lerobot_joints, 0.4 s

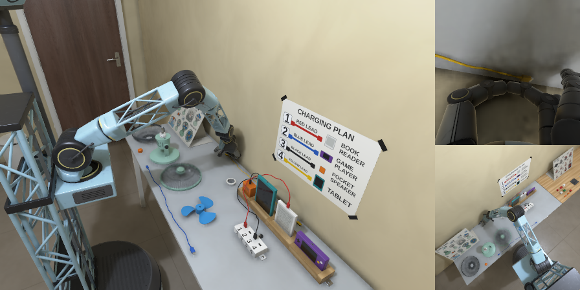R joints 10 61 30 90 138 -12 105, 880 220 24, 37 31 -88, -45 88 13, 0, tips 0 -13 157, 30 110 168, 0 7 160, -30 111 168. Torso joints 500. Base. Camera 206 -1011 940, 36 78 -52, 91 -41 2
{"j1.pos": 9.6, "j2.pos": 61.3, "j3.pos": 29.9, "j4.pos": 89.9, "j5.pos": 138.2, "j6.pos": -11.8, "j7.pos": 104.9, "grip.pos": 0, "thumb_x.pos": 0.0, "thumb_y.pos": -12.5, "thumb_z.pos": 157.0, "index_x.pos": 30.3, "index_y.pos": 110.3, "index_z.pos": 167.7, "middle_x.pos": 0.0, "middle_y.pos": 7.0, "middle_z.pos": 160.0, "ring_x.pos": -30.3, "ring_y.pos": 110.8, "ring_z.pos": 167.8, "t1.pos": 499.7, "forward.pos": 0.0, "left.pos": 0.0, "turn_left.pos": 0.0}

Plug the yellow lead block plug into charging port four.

{"j1.pos": 8.9, "j2.pos": 62.6, "j3.pos": 28.7, "j4.pos": 89.8, "j5.pos": 137.5, "j6.pos": -10.2, "j7.pos": 105.1, "grip.pos": 0, "thumb_x.pos": 0.0, "thumb_y.pos": -11.5, "thumb_z.pos": 157.0, "index_x.pos": 30.3, "index_y.pos": 110.2, "index_z.pos": 167.7, "middle_x.pos": 0.0, "middle_y.pos": 4.9, "middle_z.pos": 159.0, "ring_x.pos": -30.3, "ring_y.pos": 111.0, "ring_z.pos": 167.3, "t1.pos": 499.6, "forward.pos": 0.1, "left.pos": 0.0, "turn_left.pos": 0.0}
